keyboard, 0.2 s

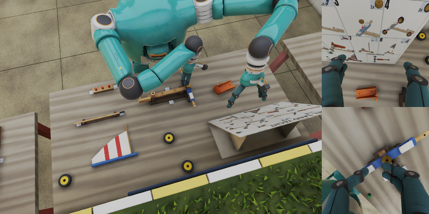R 126 820 514, 0 100 -1, -26 -1 -96, 30, tips 0 -24 146, 12 23 146, -12 23 147. L 354 709 331, 11 91 -41, -96 0 -26, 126, tips 0 75 145, 12 -74 147, -12 -74 147. Base. Camera 1715, 0 92 39, 100 0 0

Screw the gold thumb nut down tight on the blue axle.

R> d1 r1 s5 q22
